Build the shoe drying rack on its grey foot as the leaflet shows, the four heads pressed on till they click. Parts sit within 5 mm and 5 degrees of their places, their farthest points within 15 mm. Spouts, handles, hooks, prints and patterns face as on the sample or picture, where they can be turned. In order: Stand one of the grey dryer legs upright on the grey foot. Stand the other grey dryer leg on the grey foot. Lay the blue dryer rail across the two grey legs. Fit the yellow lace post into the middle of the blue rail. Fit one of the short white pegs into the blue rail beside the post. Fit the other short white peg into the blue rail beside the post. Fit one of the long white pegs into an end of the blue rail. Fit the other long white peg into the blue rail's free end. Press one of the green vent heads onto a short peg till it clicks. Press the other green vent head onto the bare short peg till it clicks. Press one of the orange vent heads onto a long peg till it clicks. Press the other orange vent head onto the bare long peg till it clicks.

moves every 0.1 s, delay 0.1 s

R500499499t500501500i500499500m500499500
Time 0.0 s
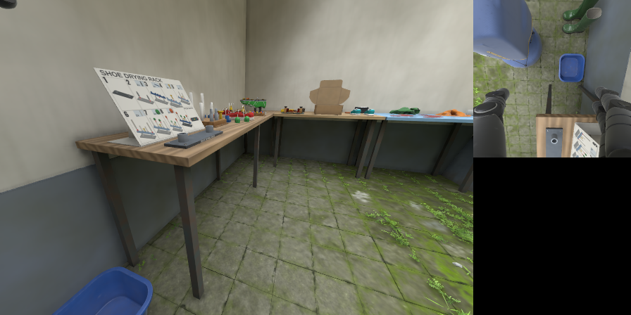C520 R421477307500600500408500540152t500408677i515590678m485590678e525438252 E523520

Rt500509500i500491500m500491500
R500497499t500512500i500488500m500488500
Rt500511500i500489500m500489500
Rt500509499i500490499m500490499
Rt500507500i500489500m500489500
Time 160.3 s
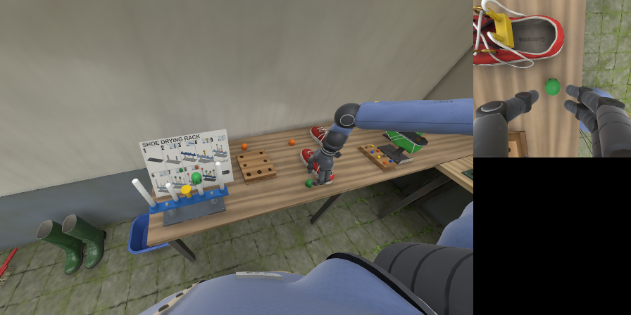C548 R600673367500600499518499402048t500464677i515534678m485534678e677544307 E490547

hold
R499507499e501509499
R499515499e500517501
R499521499e501520501
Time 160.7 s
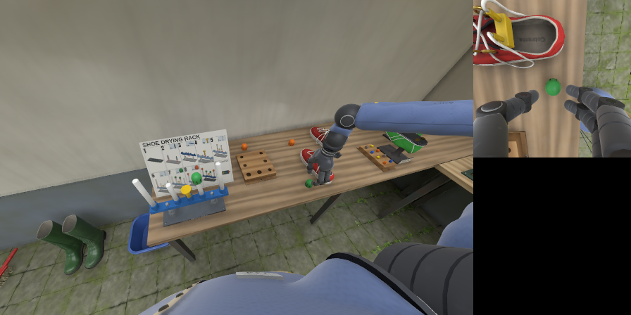C548 R600674367500600500518500402048t500464677i515534678m485534678e677547307 E490547

R499520499t500504500i500495500m500496500e499516503
R499517498t500505500i500494500m500495500e500511501
R499511499t500505500
R499505499t500505500i500494500m500495500
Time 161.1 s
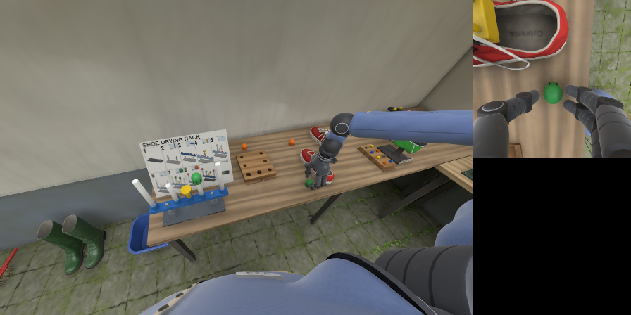C548 R599684367500600499518499402040t500468677i515530678m485531678e677552309 E490547

Rt500505500i500494500m500495500
Rt500505500i500494500m500495500
Rt500505500i500494500m500495500
Rt500501500i500499499m500495500
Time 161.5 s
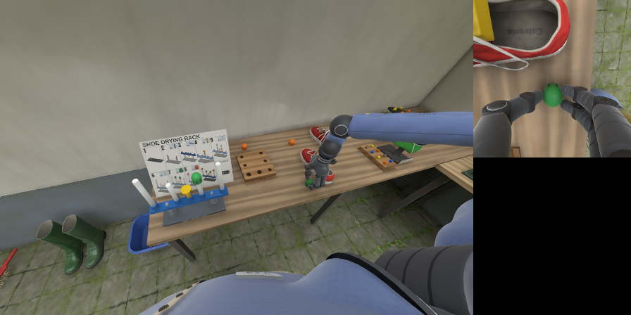C548 R599685367500600500518500402030t500473677i515525679m485526678e677552309 E490547

Rt500499500i500499499m500495500
Rt500509497i500492497m500495498
Rt500525490i500480493m500484494
Rt500535484i500474490m500478490
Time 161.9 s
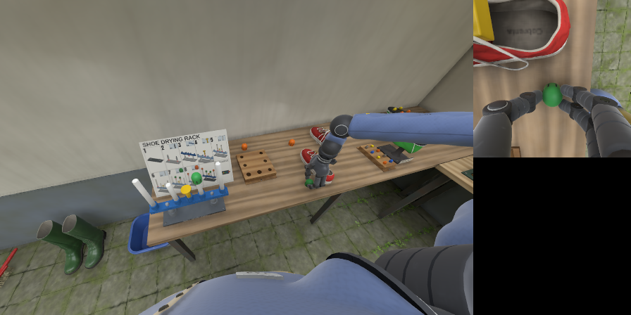C548 R599685367500600500518500402027t500473677i515523678m485523678e677552309 E490547

Rt500532485m500477491
R499497499
R499488499m500477491
R498476498t500530486
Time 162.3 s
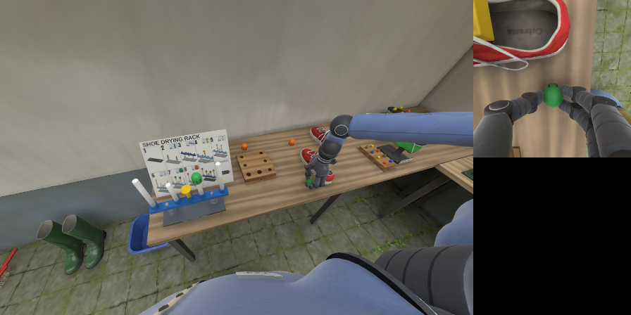C548 R599684367500600500518500402024t500476676i515522678m485522677e677552308 E490547

R494462498
R489453497500501500500t500532484i500473489m500475489
R481450495500502500500t500536481i500470487m500472488e497485502
R473450494499502499500t500539478i500467485m500469486
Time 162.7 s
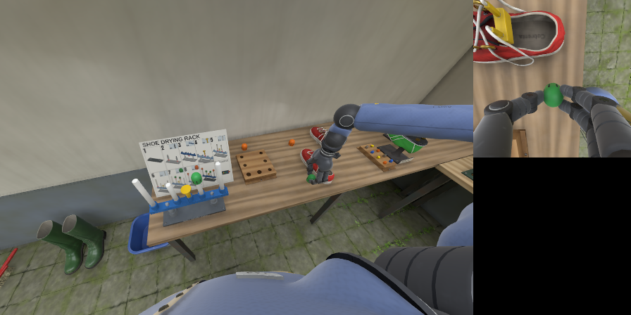C548 R596668366500600500517500401024t500476676i515522678m485522677e678547306 E490547

R465453492499502499500t500541477i500465484m500467485
R460456491499503500500
R458460490499503500500
R456462490499503500500e479477527
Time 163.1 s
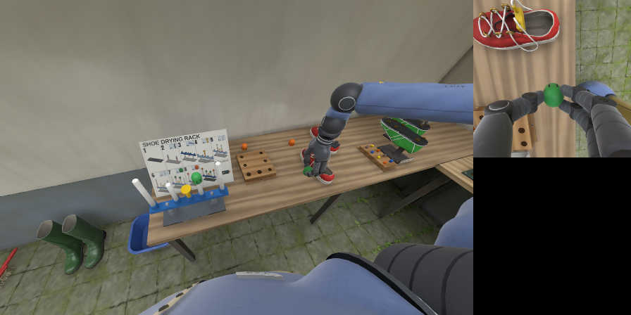C548 R582648363500600500513500401023t500477675i515522678m485522677e672539315 E490547

R453465489e476474529
R451466489499502500500e474475530
R451468489499503500500e472477530
R452470489499503501500e469469526
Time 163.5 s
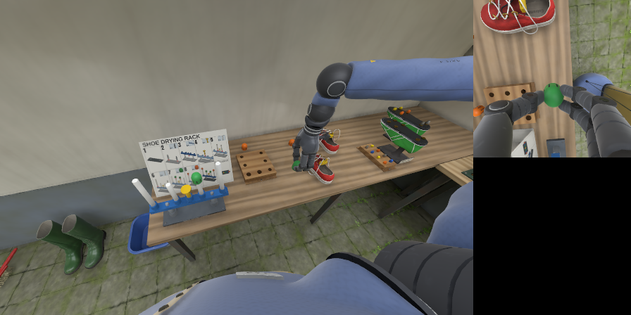C548 R563634359501600500509500400023t500477675i515522678m485522677e660528329 E490547

R450472488499503501500e465454523
R449472488e456441520
R448473488499502500500e453442518
R448474488499503501500e456457516
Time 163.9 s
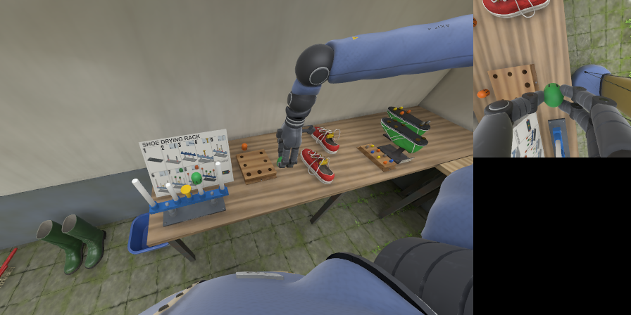C548 R542623354501600499505499400023t500477675i515522678m485522677e640504339 E490547

R447476487500503501500e458472518
R447477487500503501500e458478518
R447478487499503501500e456480517
R446479488499503501500e455481516
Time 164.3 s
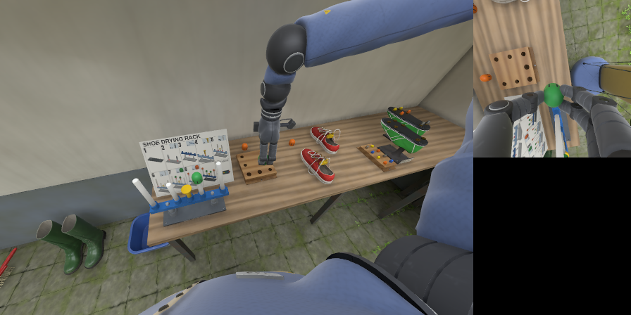C548 R521613349501600499501499400023t500477675i515522678m485522677e619491347 E490547

R445480487499502501500e454483515
R445481487499502501500e454485513
R446483487500503501500e453487511
R446484487500503501500e452489510
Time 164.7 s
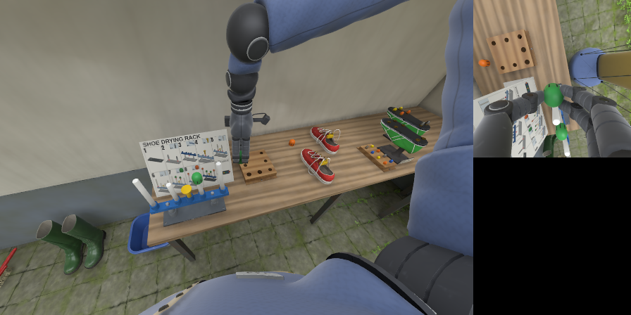C548 R498605345501600498497498400023t500477675i515522678m485522677e597483353 E490547

R446485486499503501500t500539479i500466485m500468485e453492509
R445486487499503501500t500538479e451492507
R445489487500503500500t500540478i500465484m500467484e449493506
R444490486500503501500t500539479i500466485m500468485e449495504
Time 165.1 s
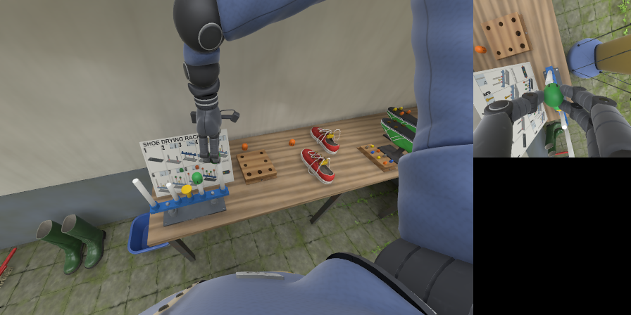C548 R475599339500600498492498400023t500477675i515522678m485522677e573478356 E490547

R444493486500503501500t500538479i500467485e449498504
R444495486500503501500t500540478i500465484m500467484e449500503
R444501486500503501500e447504502
R445506487500503501500e448508502
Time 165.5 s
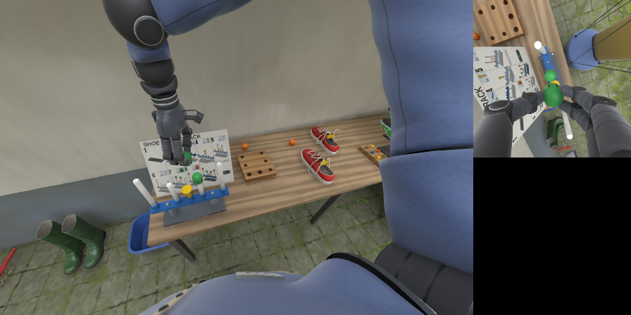C548 R451597334500600498487498401023t500477675i515522678m485522677e549477356 E490547

R452514488500503501500e452513503
R461522490500503501500e459518505
R476524494e473518506
R489521497
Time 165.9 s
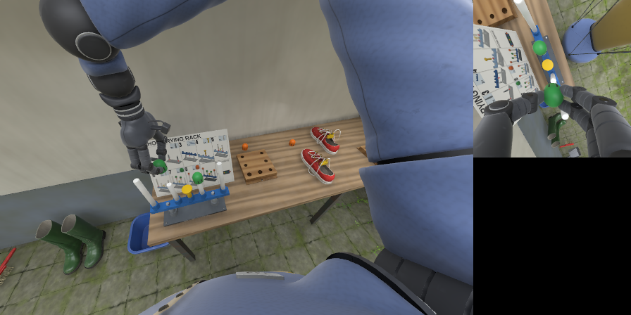C548 R433604330500600497483498401023t500477675i515522678m485522677e532482357 E490547

R497512498500500501500
Rt500539479i500466485m500468484
Rt500534483i500470488m500472487
Rt500529487i500474491m500476490
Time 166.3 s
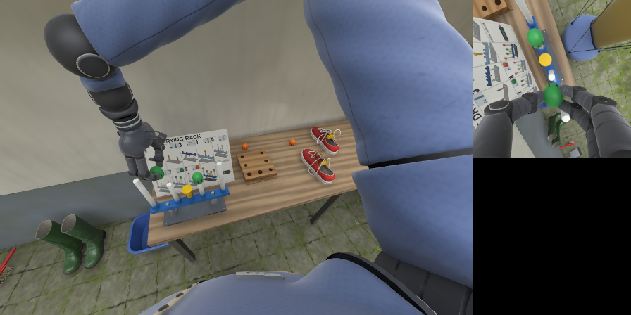C548 R431609330500600497483497402023t500477675i515522678m485522677e530484358 E490547

Ri500475490
hold
R499500499
hold
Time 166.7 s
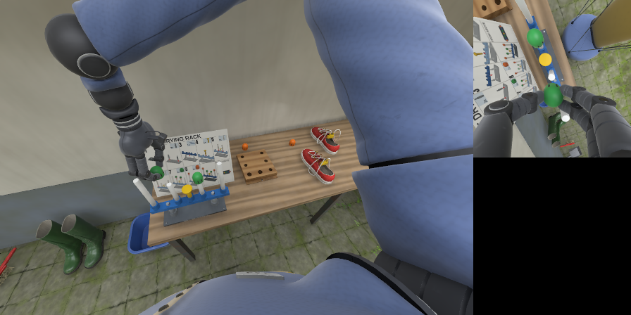C548 R431609330499600497483497401024t500476676i515522678m485522677e530484358 E490547

hold
hold
R503509498
R507518498500501500500
R510524499499501500500
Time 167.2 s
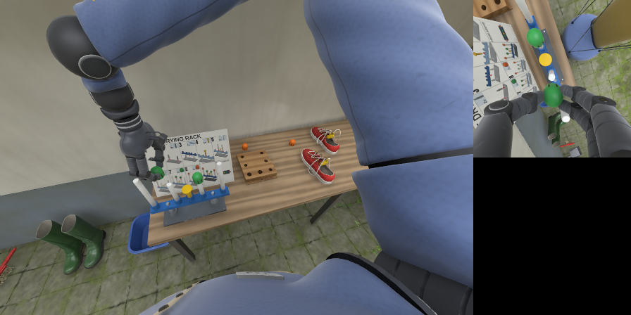C548 R432612330500600497483497402024t500476676i515522678m485522677e531487360 E490547

R510524500499501500500
R507520499
R503514499
R500511498e498506503
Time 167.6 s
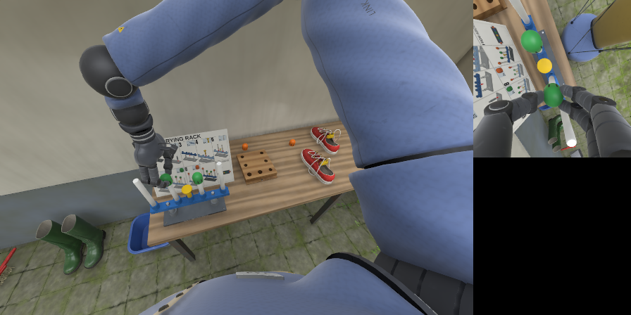C548 R436621329499600496482496402024t500476676i515522678m485522677e531493363 E490547

R499510498
R499505499
hold
Rt500533484i500471488m500473487
